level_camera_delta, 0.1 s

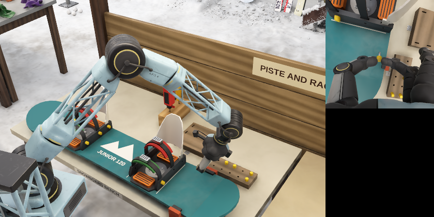R 96 1123 1178, -35 91 24, 47 -5 88, 7, tips 0 -18 158, 30 109 168, 0 13 160, -30 109 168. Base. Camera 1239, -4 58 81, 100 6 0

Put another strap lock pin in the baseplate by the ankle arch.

R455500490518512529493t500503498i500500500m500496498r500500500 B500500500
